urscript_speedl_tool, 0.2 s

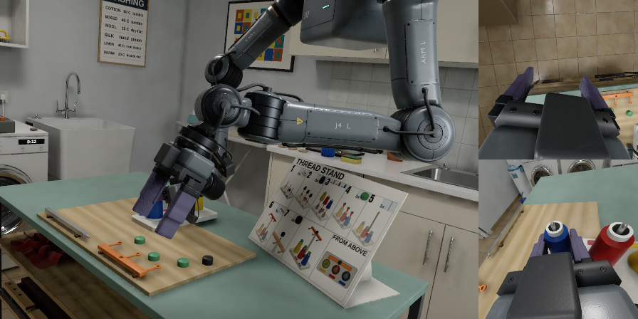R -224 380 1244, -82 36 44, 47 0 88, 45. L -114 230 635, -40 88 -25, -54 0 84, 94. Base. Camera 1280, 2 19 98, 99 -10 0

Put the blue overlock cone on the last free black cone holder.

speedl(in_tool([0.000, 0.000, 0.000, 0.00, 0.00, 0.00]), a=5) # right
rq_move(86) # right
speedl(in_tool([0.000, 0.000, 0.000, 0.00, 0.00, 0.00]), a=5) # left
rq_move(0) # left
set_base([0.000, 0.000, 0.00])
